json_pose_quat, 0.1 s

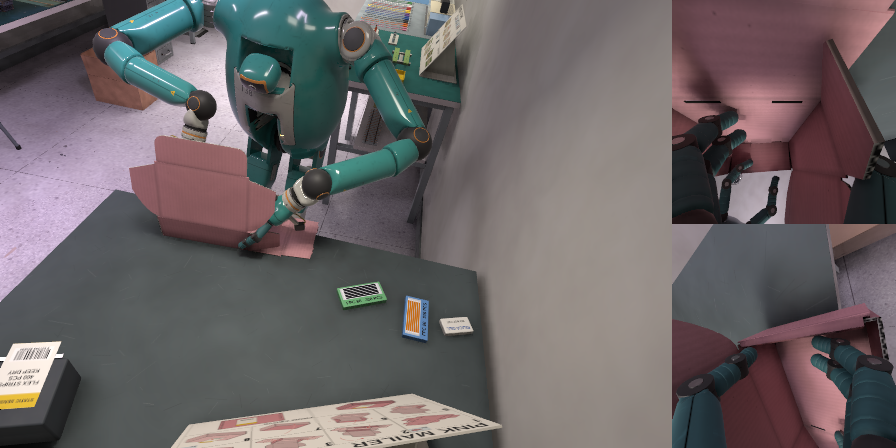R 499 -41 878, 52 -3 -85, -85 7 -52, 59, tips 0 -39 146, 12 38 146, -12 38 147. L 490 152 830, 28 -64 -71, 95 30 10, 90, tips 0 53 146, 12 -57 145, -12 -51 147. Base. Camera 1112 539 1558, -71 -18 -68, -35 93 12
{"right": {"position": [0.499, -0.041, 0.878], "rotation": [0.186, -0.654, 0.707, -0.195], "gripper": 0.059, "thumb": [0.000, -0.039, 0.146], "index": [0.012, 0.038, 0.146], "middle": [-0.012, 0.038, 0.147]}, "left": {"position": [0.490, 0.152, 0.830], "rotation": [0.331, 0.560, 0.737, -0.184], "gripper": 0.090, "thumb": [0.000, 0.053, 0.146], "index": [0.012, -0.057, 0.145], "middle": [-0.012, -0.051, 0.147]}, "base": [0.000, 0.000, 0.000]}

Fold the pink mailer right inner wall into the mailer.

{"right": {"position": [0.505, -0.050, 0.864], "rotation": [0.185, -0.651, 0.707, -0.205], "gripper": 0.042, "index": [0.012, 0.023, 0.144]}, "left": {"position": [0.490, 0.155, 0.817], "rotation": [0.330, 0.571, 0.733, -0.165], "gripper": 0.074, "thumb": [0.000, 0.051, 0.146], "index": [0.012, -0.050, 0.147]}}
